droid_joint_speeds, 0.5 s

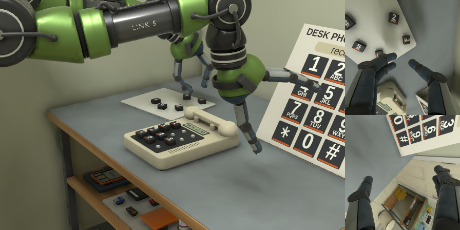R joints 10 -6 104 0 -91 0, 534 -299 1012, 72 -12 -68, 67 -12 73, 126, tips 0 -75 146, 12 74 147, -12 74 147. L joints 3 6 74 27 -31 144, 610 215 916, 23 -3 -97, 93 -27 23, 25, tips 0 21 145, 12 -20 147, -12 -21 147. Torso joints 838. Base. Camera 23 -1002 1339, 36 86 -35, 92 -40 -3

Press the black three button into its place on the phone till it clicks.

[0.00, -0.01, 0.01, 0.00, 0.00, 0.00, 0.00, 0.000, 0.000, 0.000, 0.000, 0.000, 0.000, 0.000, 0.000, 0.000, 0.04, 0.39, -0.62, -0.34, -0.04, 0.48, 0.80, 0.000, 0.000, 0.000, 0.000, 0.000, 0.000, 0.000, 0.000, 0.000, 0.000, 0.000, 0.000, 0.000]
